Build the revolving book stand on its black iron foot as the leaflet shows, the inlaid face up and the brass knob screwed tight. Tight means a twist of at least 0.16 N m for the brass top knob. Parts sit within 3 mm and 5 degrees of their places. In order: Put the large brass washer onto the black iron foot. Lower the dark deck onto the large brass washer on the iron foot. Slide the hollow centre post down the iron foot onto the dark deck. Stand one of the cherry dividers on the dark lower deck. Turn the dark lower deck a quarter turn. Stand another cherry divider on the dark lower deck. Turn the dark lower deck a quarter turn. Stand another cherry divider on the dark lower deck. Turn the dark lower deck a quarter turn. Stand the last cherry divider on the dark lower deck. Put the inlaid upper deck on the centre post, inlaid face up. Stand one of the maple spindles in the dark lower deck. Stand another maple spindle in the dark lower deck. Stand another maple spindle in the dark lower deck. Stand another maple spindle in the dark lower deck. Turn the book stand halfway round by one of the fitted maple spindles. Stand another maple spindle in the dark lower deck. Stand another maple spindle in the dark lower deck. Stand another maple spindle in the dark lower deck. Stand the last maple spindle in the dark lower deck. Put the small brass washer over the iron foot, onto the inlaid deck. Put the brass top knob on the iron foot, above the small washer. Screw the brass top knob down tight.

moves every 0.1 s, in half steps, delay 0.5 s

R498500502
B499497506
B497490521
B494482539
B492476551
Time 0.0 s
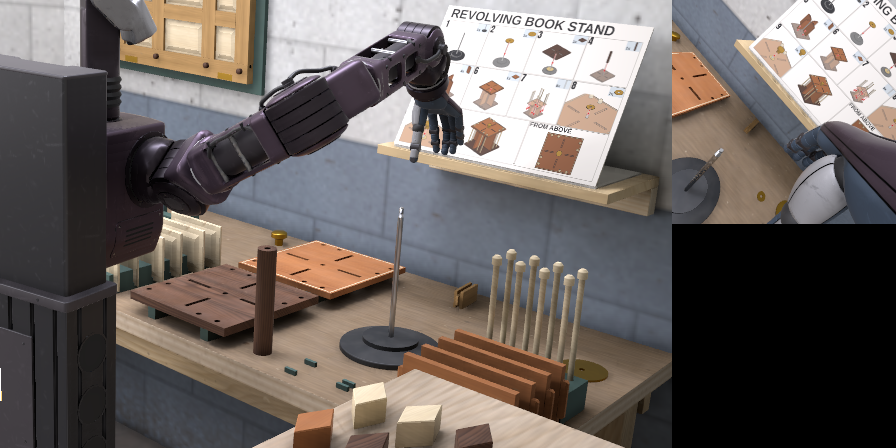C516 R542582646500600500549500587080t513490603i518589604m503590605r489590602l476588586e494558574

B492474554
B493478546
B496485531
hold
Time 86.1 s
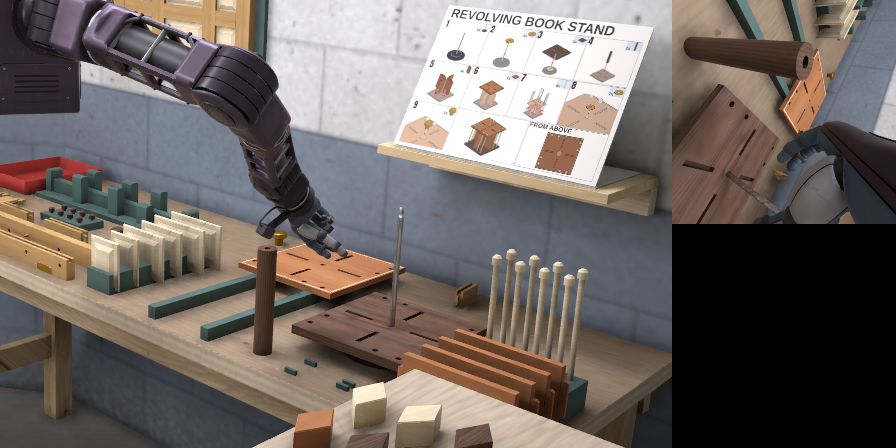C516 R506627650574568504472526592054t513506605i520572605m505573605r491533556l483533550e472549577

R457490515503516540500e504486506
R455490513505514542500e502492504
R453488509505512542500e498496494
R450486505507510542500e495498490
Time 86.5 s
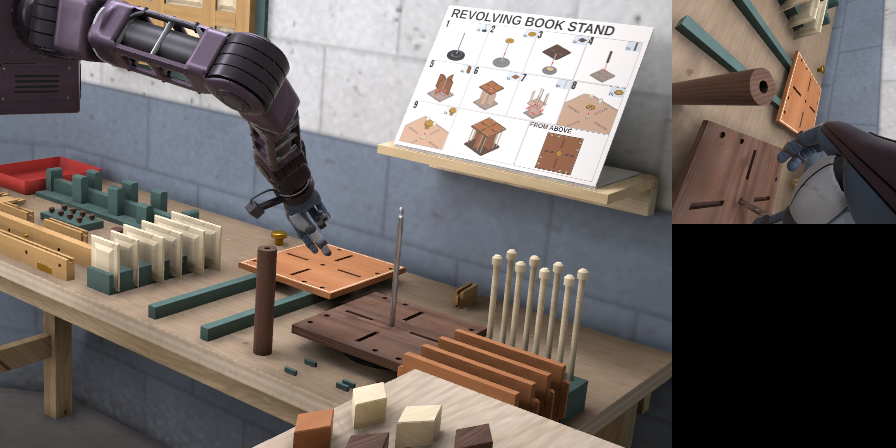C516 R500627653554584496479518596054t513506605i520572605m505573605r491533556l483533550e475545581

R450486501507508540500e491504481
R454486497508508535500e488506479
R462490495508506528500e491500483
R476494498505502516500e495496490
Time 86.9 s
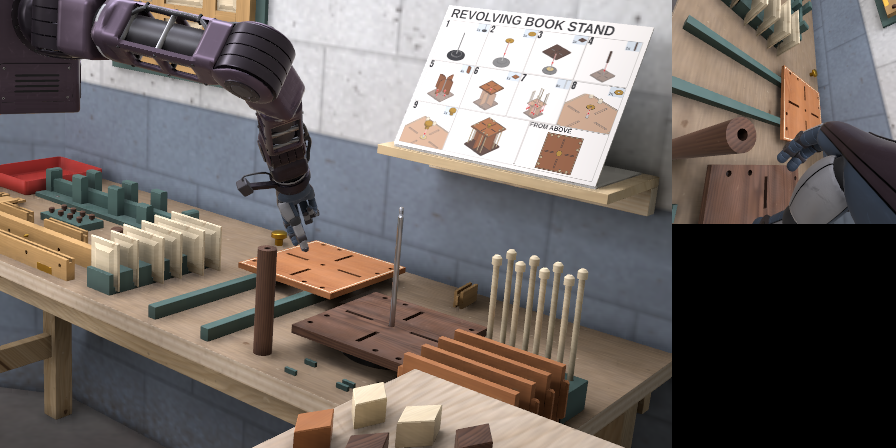C516 R491625656529595494485511598054t513506605i520572605m505573605r491533556l483533550e476542582

R488498501502500506500e498500496
hold
hold
R498512502
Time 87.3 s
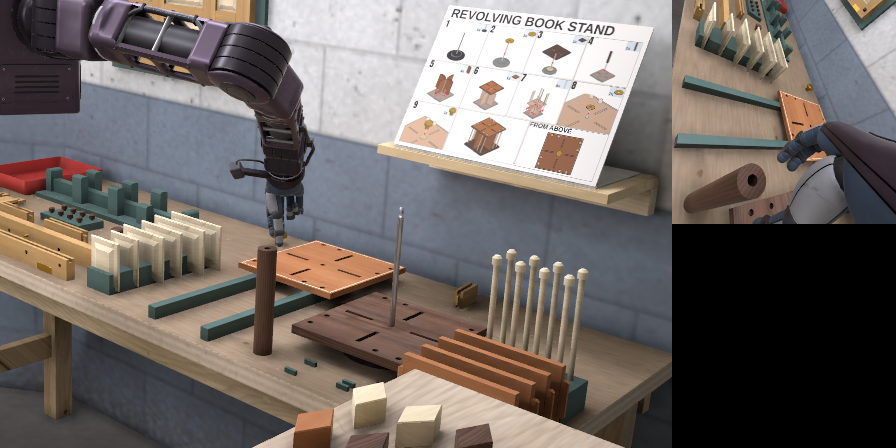C516 R482623656504600498489503599054t513506605i520572605m505573605r491533556l483533550e474543578

R500526502
R500534502500502500500
R500534502
R498530502
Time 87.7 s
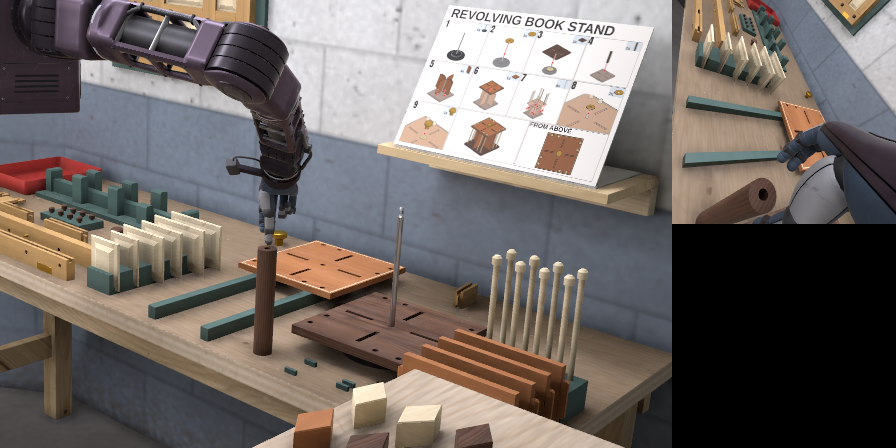C516 R479622656500600500490500599054t513506605i520572605m505573605r491533556l483533550e474543578

R498526500
R496516500
hold
hold
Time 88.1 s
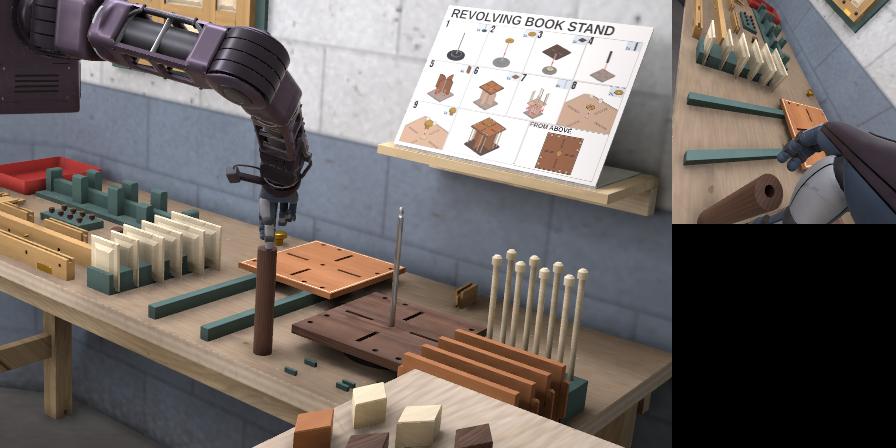C516 R480627656500600500490500600054t513506605i520572605m505573605r491533556l483533550e475546580

Rt500505500i500495500m500495500
hold
Ri500495500m500495500
Rt500504500i500495500m500495500
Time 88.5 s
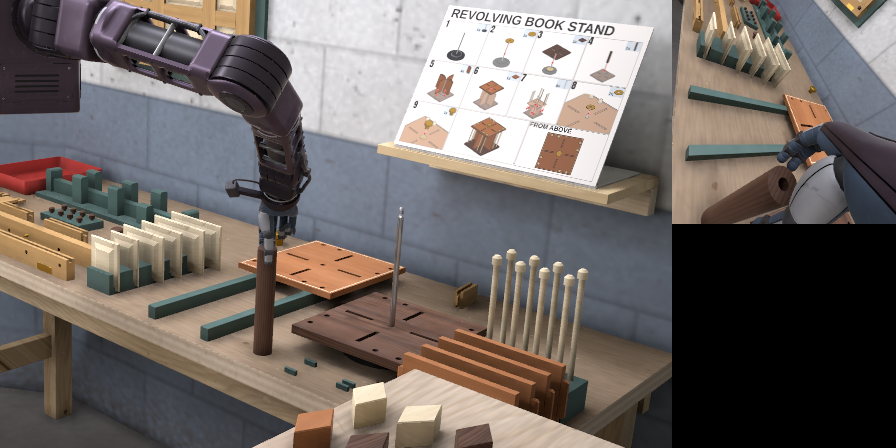C516 R480632656500600500491500600054t513506605i520572605m505573605r491533556l483533550e475548581

Rt500504500i500495500m500495500
Rt500504500i500495500m500495500
Rt500504500i500495500m500495500
Rt500504500i500495500m500495500
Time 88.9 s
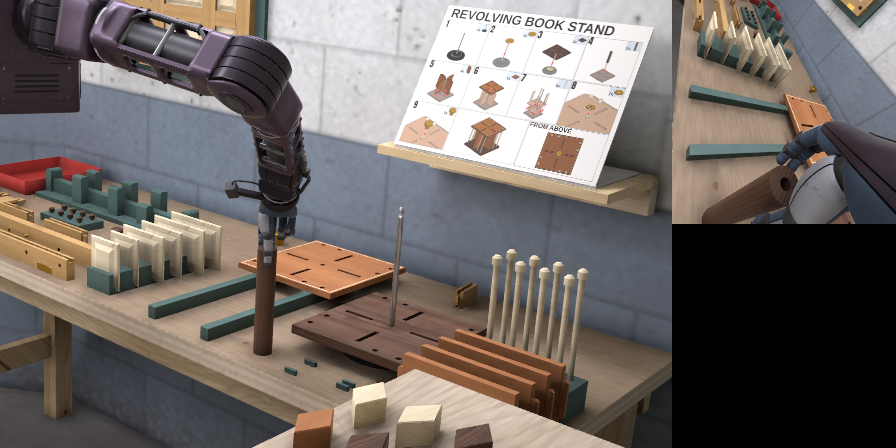C516 R480632656500600500490500600046t513510605i520568605m505569605r491533556l483533550e475548581

Rt500504500i500495500m500495500
Rt500505500i500495500m500495500
Rt499500500i500497500m500495500
Rt500504499m500499499
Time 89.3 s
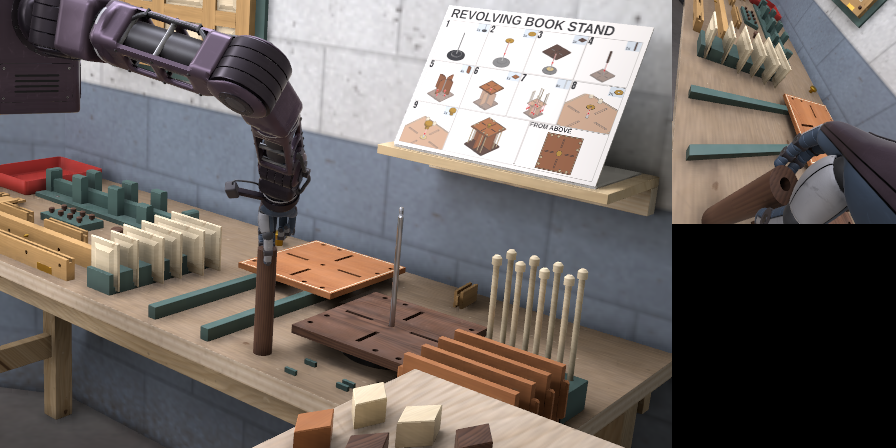C516 R480632656500600500490500600036t513514605i520562605m505563605r491533556l483533550e475548581

Rt500510498i499497499m500498499r500501498l500500499
Rt501516496i499495498m500496498r500500497l500500498
Ri499493498m500494498
Rt501514497i499492498m500493498r500500498l501500498
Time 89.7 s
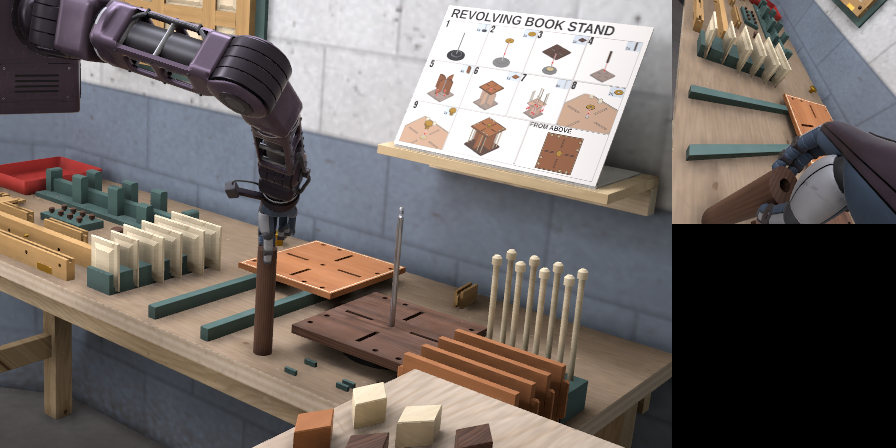C516 R480632656500600500491500600028t513517605i520557606m505557606r491533556l483533550e475548581

Rr500500498l501500498
Rr500500498
Rr500500498l500500498
hold
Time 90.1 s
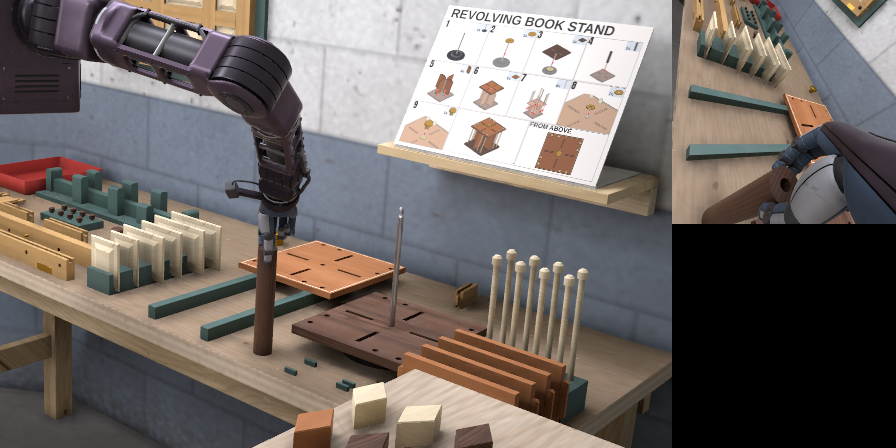C516 R480632656500600500491500600026t513519604i520558605m505558605r492533553l482533548e475548581

R498488502r500500498l500500498
R498468502
R502446502
R508432503500502500500r500501498l500501499
R523420508500506502500
R541410513500512502500e497458488
R557402514500518502500
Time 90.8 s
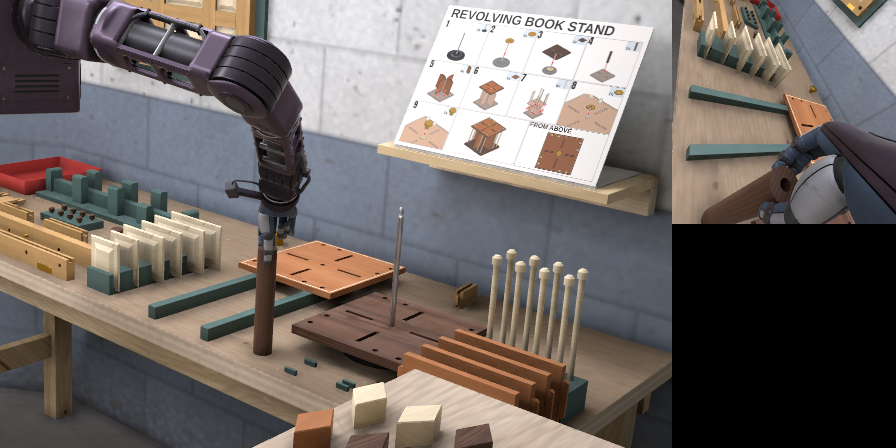C516 R480630656500600500490500600026t513519604i520557605m505557605r492533550l482533545e475546580

R567402513500520502500
R569404511500522502500
R573404511500522502500
R573404511500522502500
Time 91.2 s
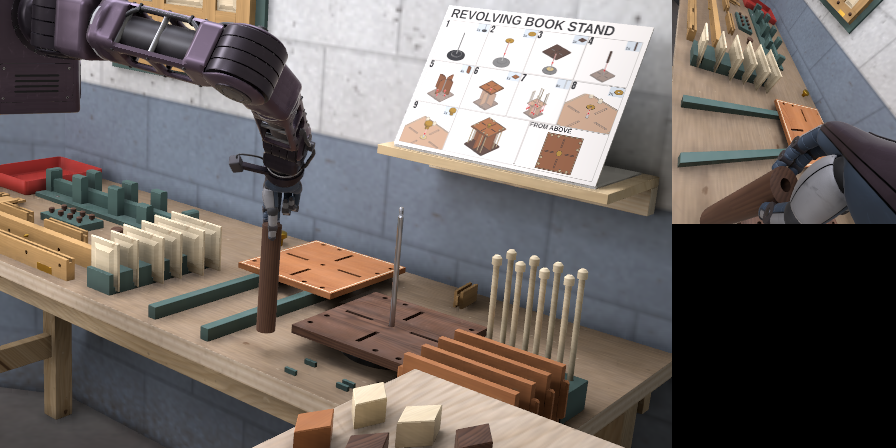C516 R483617656499600500493500600026t513519604i520557605m505557605r492534548l482534544e474540577

R575406513500524500500e507464520
R575406515500524500500e510460527
R575408515500524500500
R575408517498524498500
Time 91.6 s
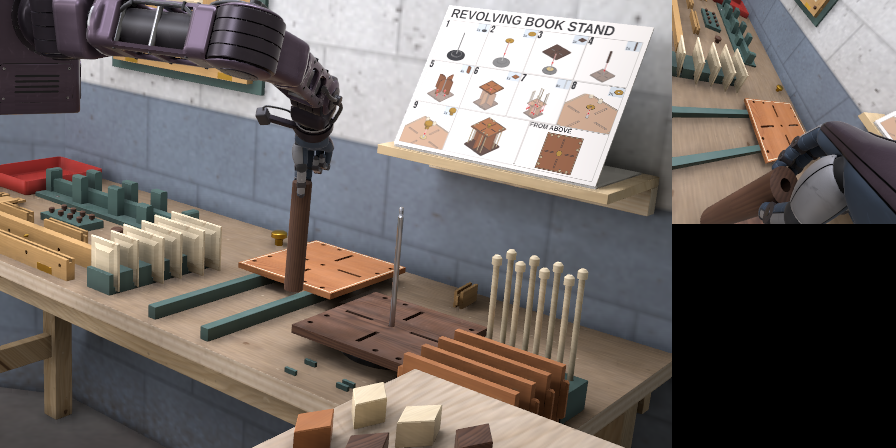C516 R496598659498600500507500600026t513519604i520557605m505557605r492534548l482534544e474534577

R577410519498526496500
R578416521498526496500
R580424522498528496500
R568450521498524496500e512474559
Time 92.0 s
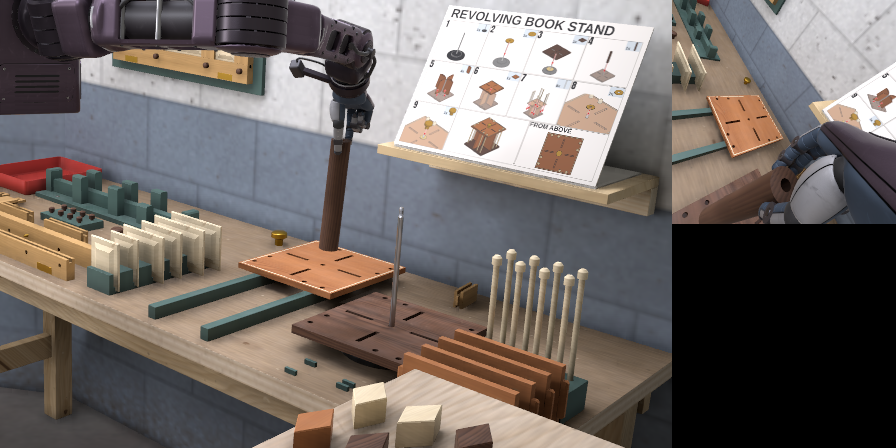C516 R511580661497600501522500597026t513519604i520557605m505557605r492534548l482534544e476527582

R543494513498518498500e506490536
R520520505500510498500
R504518500
hold
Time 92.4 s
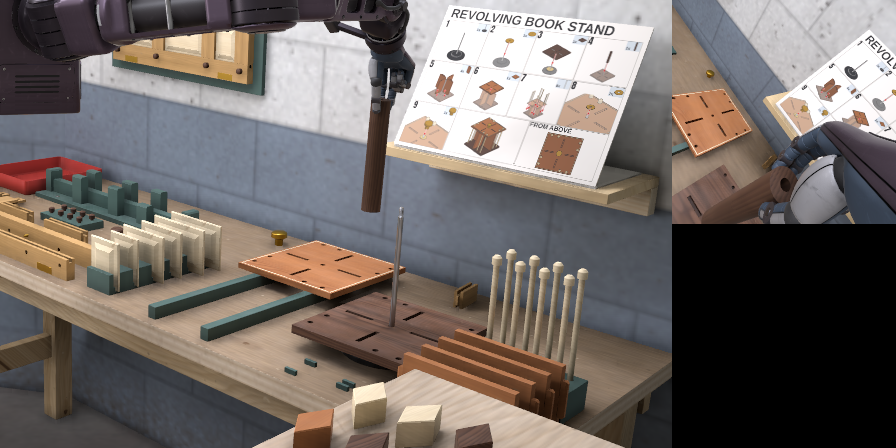C516 R527563664498600500539500592026t513519604i520557605m505557605r492534548l482534544e478520593

hold
Rt502514497m500493497r500501499l500501499
hold
hold
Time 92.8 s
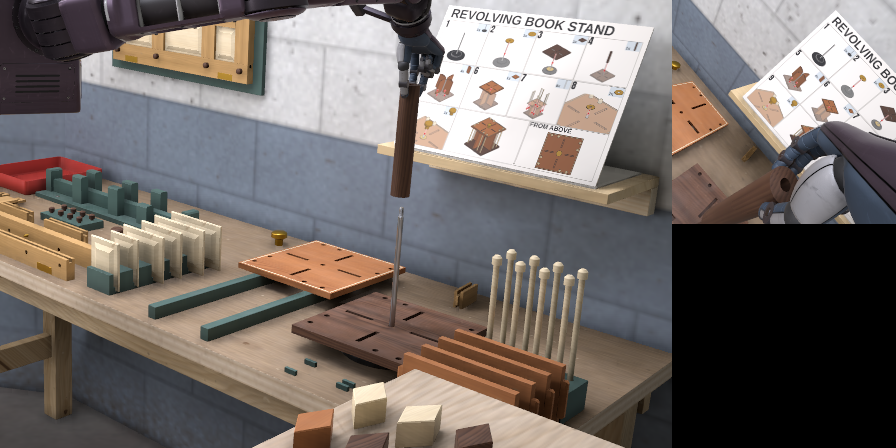C516 R535562666498600500548501587026t513519604i520557605m505557605r492534548l482534544e480520598

R498508504498500496500
R498516506496500494500r499501500
R496514506498500494500
R496506504
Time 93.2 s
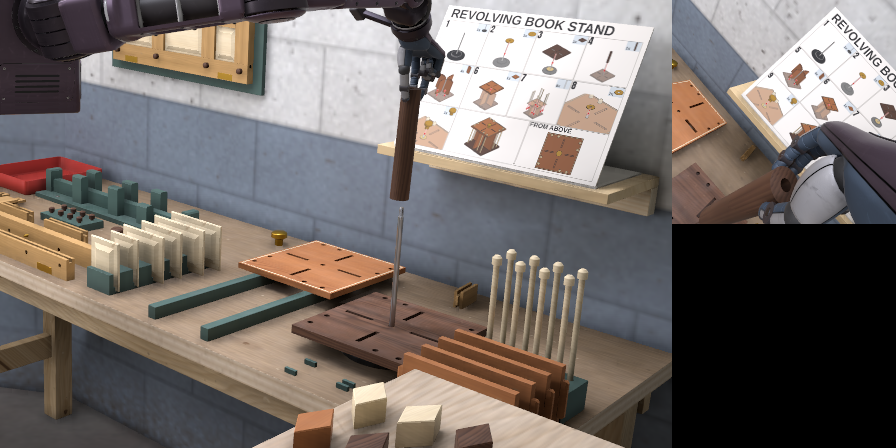C516 R535562666499600500549500587026t513519604i520557605m505557605r492535547l482534543e480520597

hold
hold
hold
R498496500498500502500
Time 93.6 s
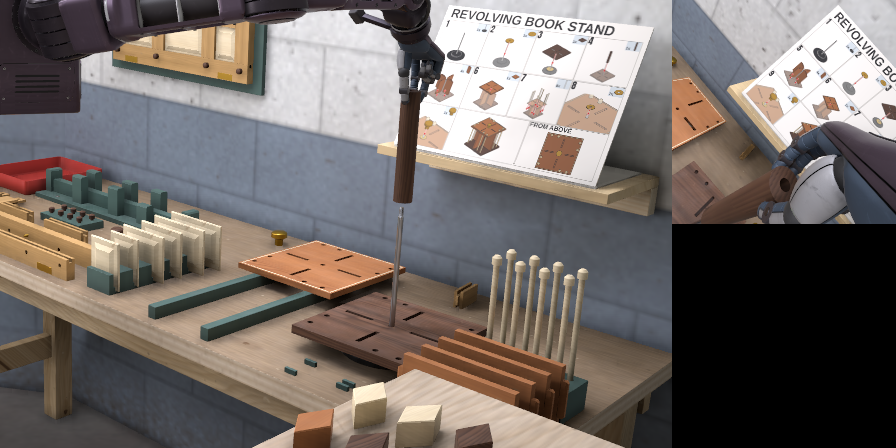C516 R536564667501600498548501587026t514518604i520557605m505557605r491535547l482535543e480520598

R498496498498500504500
hold
R496496500500500502500
hold
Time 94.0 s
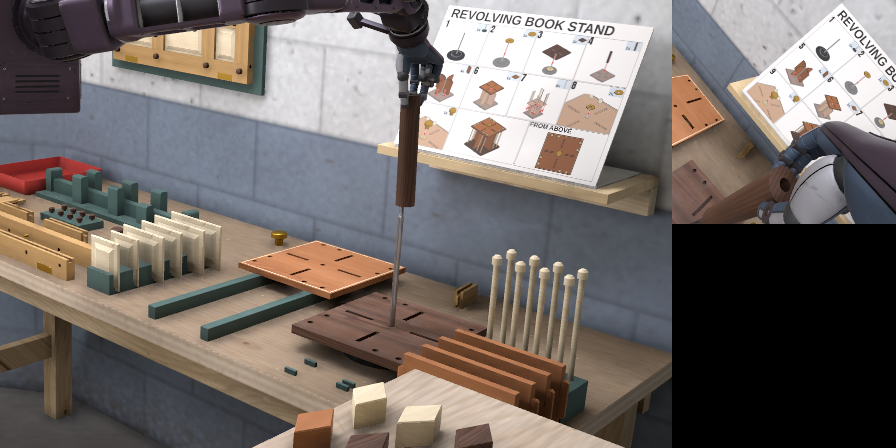C516 R536565667502600499549500587026t514518604i520557605m505557605r491536547l482535543e480520598

hold
hold
R498502500502500500500
R498506500502500502500t500514497m500494498
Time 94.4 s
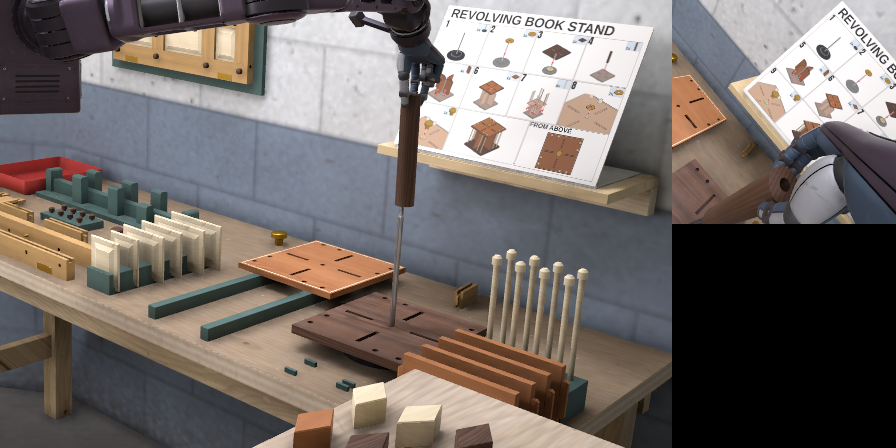C516 R536565667500600498549502587026t514518604i520557605m505557605r491536547l482535543e480520598

R498510500
R496514500
R496516502
R496516500
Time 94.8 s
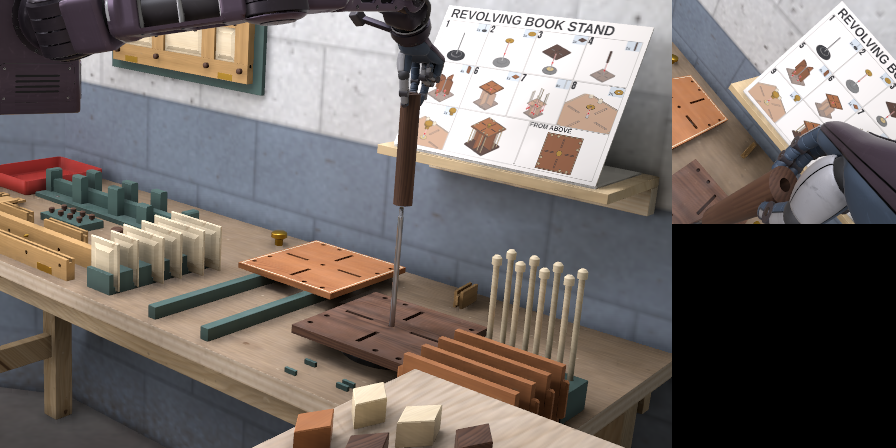C516 R536564667500600498548502587026t514518604i520557605m505557605r491536547l482535543e480520598

R496514500
R496514500
R496516502
R496514502
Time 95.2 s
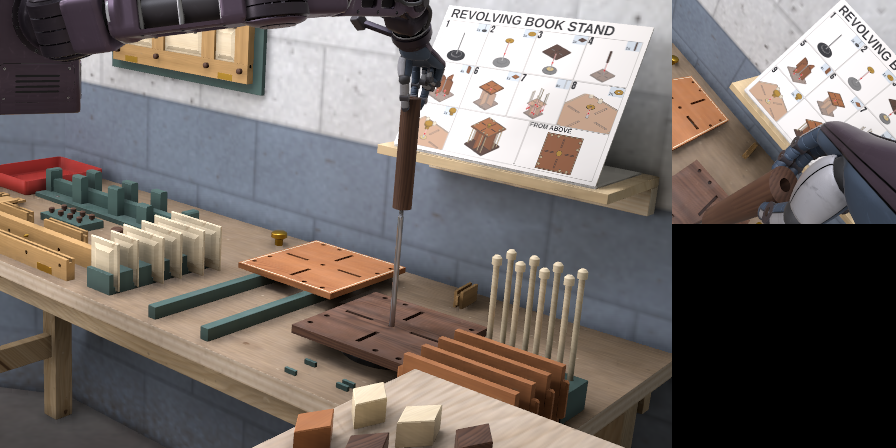C516 R536567667499600499548502587026t513518604i520557605m505557605r491536547l482535543e480522598

R496508502
hold
hold
hold
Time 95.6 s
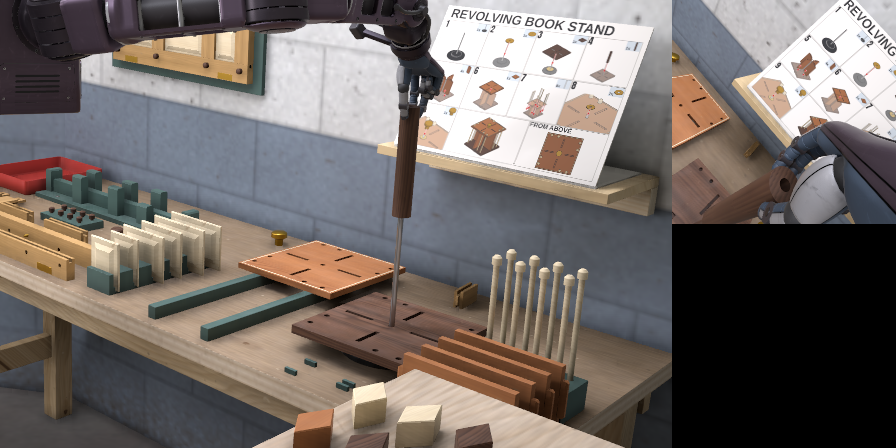C516 R536570667499600499548502587026t513518604i520557605m505557605r491536547l482535543e481524598

R496514500t501521494i499489497m500491496
R498530500t501524493i499488497m500489496
R498544500e502516500
R498550500t502524493i498488497m500489496e502518500
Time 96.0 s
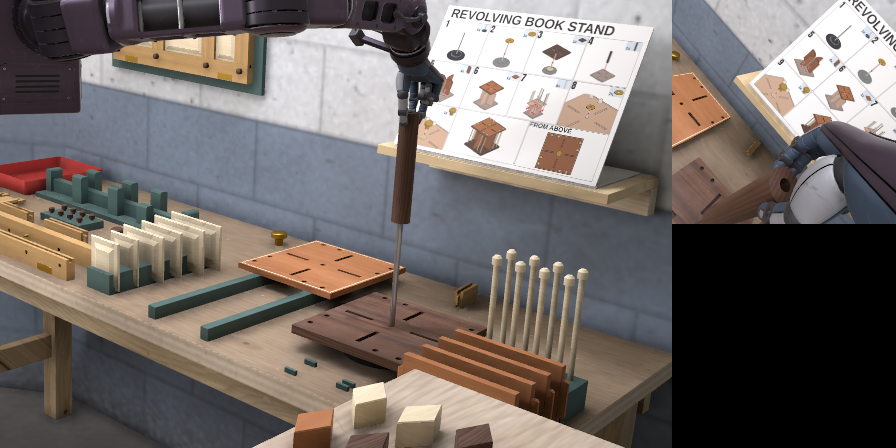C516 R536572667499600499548501587026t513518604i520557605m505557605r491536547l482535543e481524598

R496568500i498488496e504526504
R496584500
R496594500
R496598502
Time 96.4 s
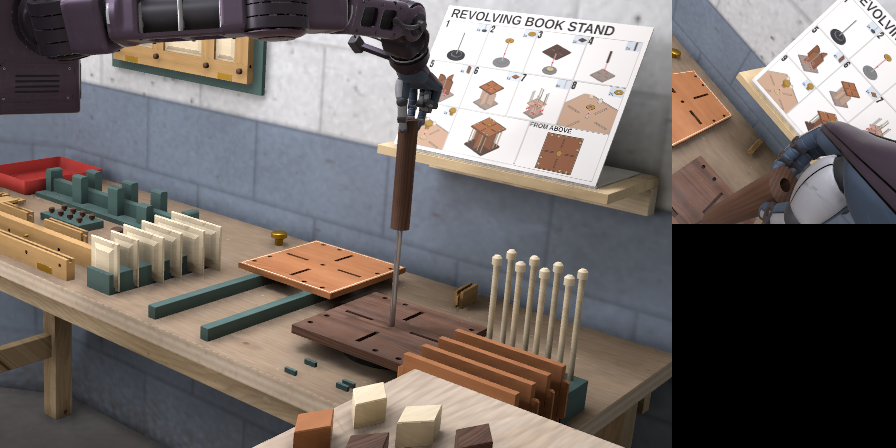C516 R536577667499600499549501587025t512519604i521556605m505557605r491536547l482535543e481526598

R496598500
R496596500t504525492
R496584500e501548518
R496570502e499540518
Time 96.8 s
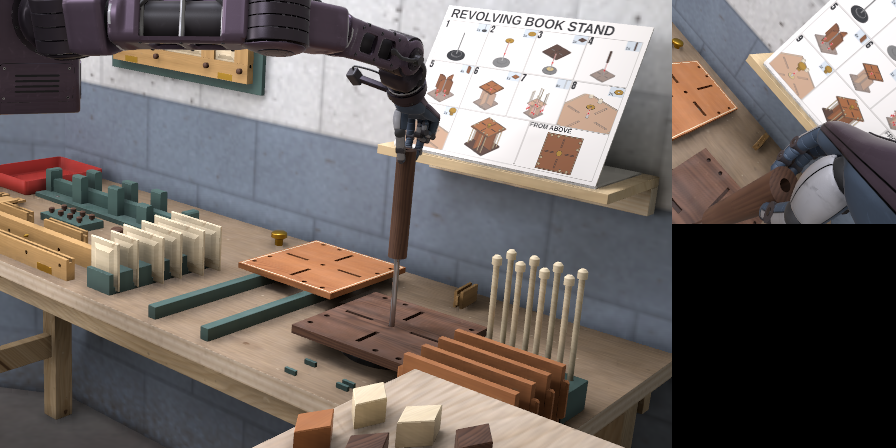C516 R536593667498600499548502587025t512519605i521556605m505557605r491536547l482535543e482533599

R498554500e499530516
R496538500
R496520500
hold
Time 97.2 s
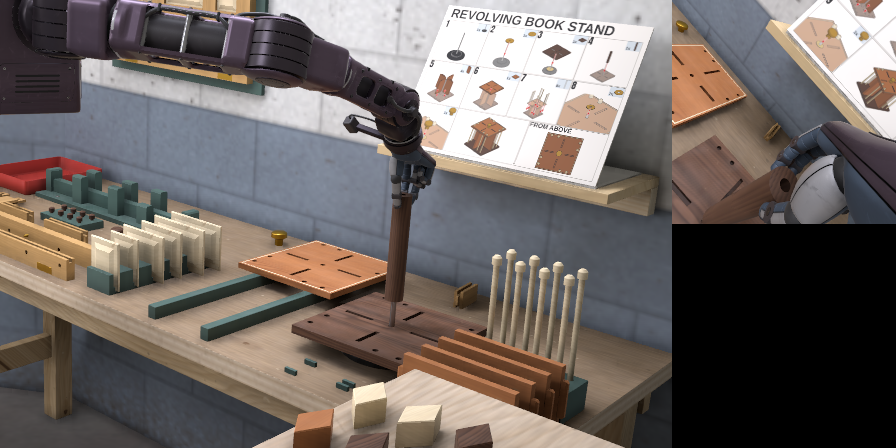C516 R536612667498600499548502588025t513519605i521556605m505557605r491536547l482535543e482543602

hold
Rt502519495i498491498m500491497
Rt501506499i499497499m500497499
Rt500499500i500501500m500501500
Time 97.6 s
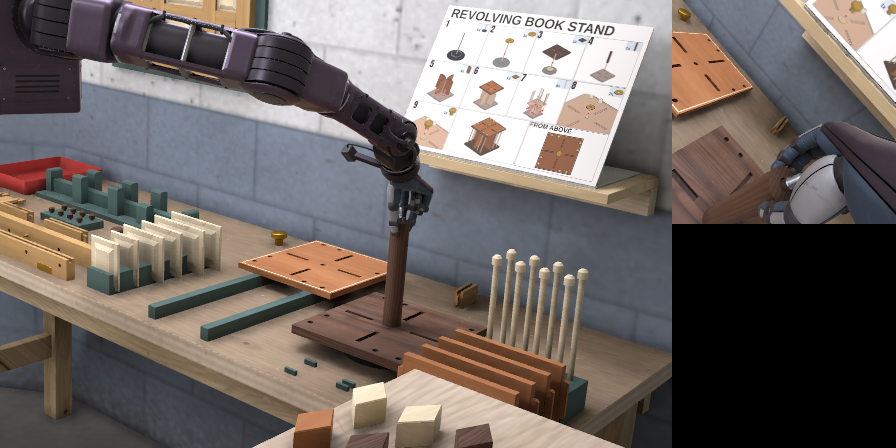C516 R536620667499600499549501587025t513519605i521556605m505557605r491536547l482535543e482548605

Rt500497500i500503500m500503500
Rt500496500i500505500m500505500
Rt500487500i500515500m500515500r500500503l500500502
Rt500489500i500512500m500513500r500499503l500499503
Rt500494500i499508500m500508500r500498506l501498505
Rl500499503
Rr500500503
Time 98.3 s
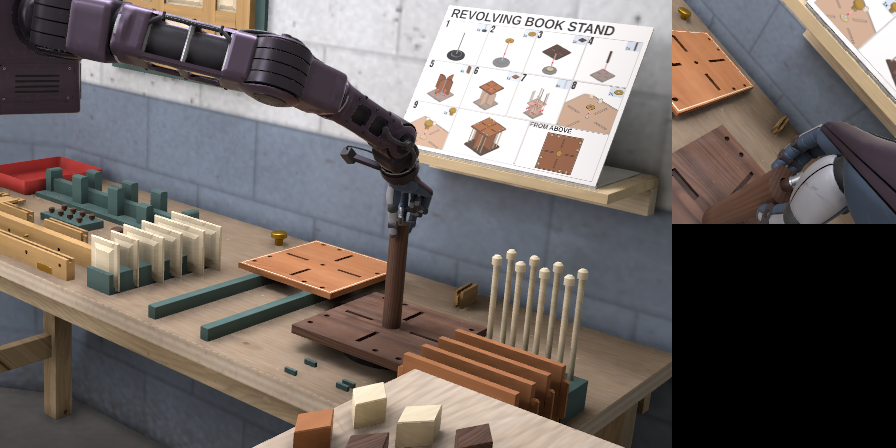C516 R535620667499600499548501587031t513516605i521560605m505560605r491536547l482535543e482548605

Rr500500502l500500501
Rl501500501
Rr500500502l501500501
Rl501500501
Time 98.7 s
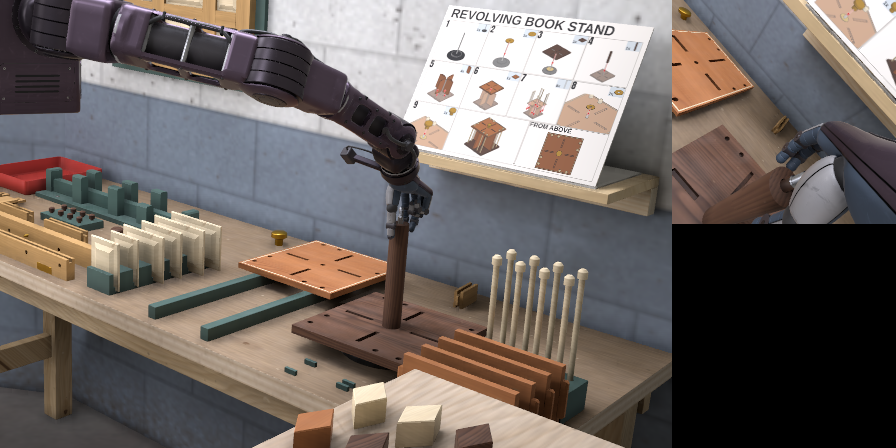C516 R535620667499600499548501587053t513506605i520572605m505572605r491534553l482533547e482548605

Rl500500501
Rl500500501
R500488500l500500501
R502472500
R504448498
R500430498
R492420495
R477424488
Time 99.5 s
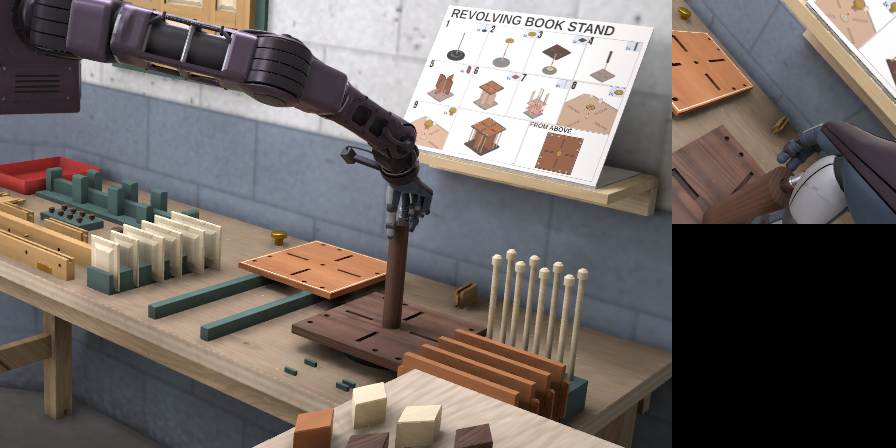C516 R536620667499600499548501587052t513507605i520572605m505572605r491534556l482533549e482548605

R466438478
R462458477e487462453
R469476480
hold
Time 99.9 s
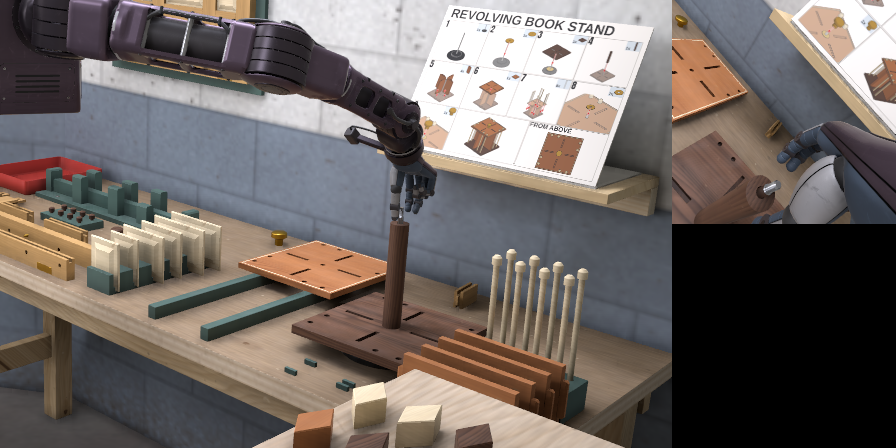C516 R536608666499600499548501587052t513507605i520572605m505572605r491534556l482533550e482541601

hold
hold
hold
hold
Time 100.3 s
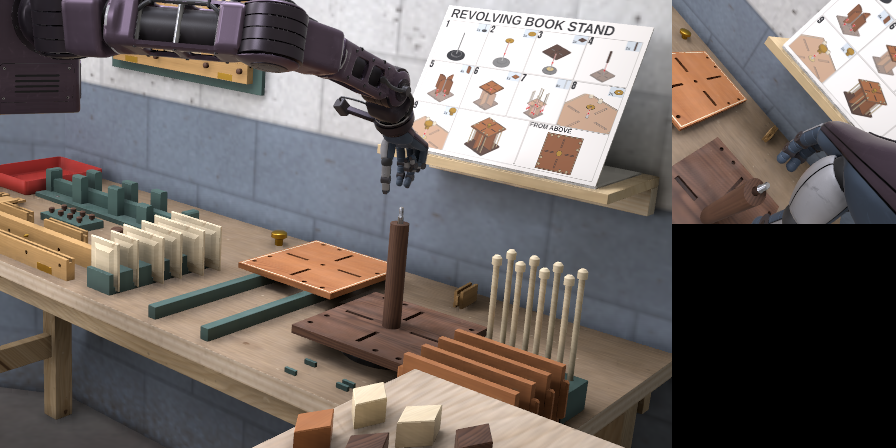C516 R530599662499600499549501587052t513507605i520572605m506572605r491534556l482533550e480534593

R496498500 B501497501
B505490504
B510479510
B516468516
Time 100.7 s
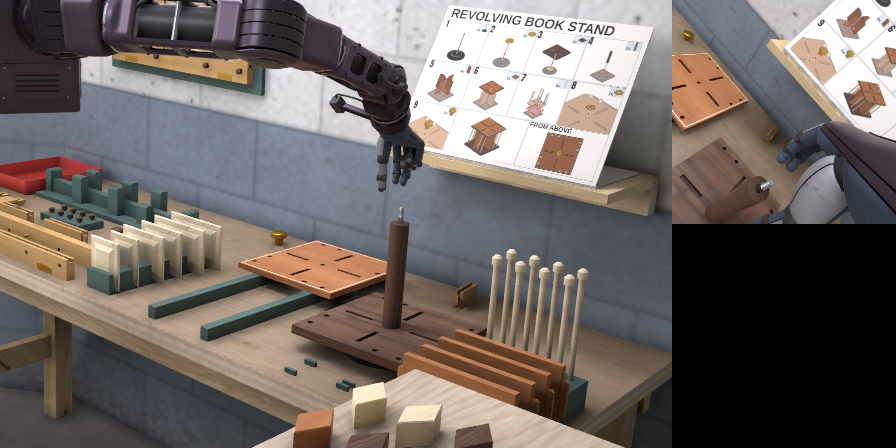C516 R530599662499600499549501587052t513507605i520572605m505572605r491534556l482533550e480534592

B520459520
B524453524
B526449526
B527447527
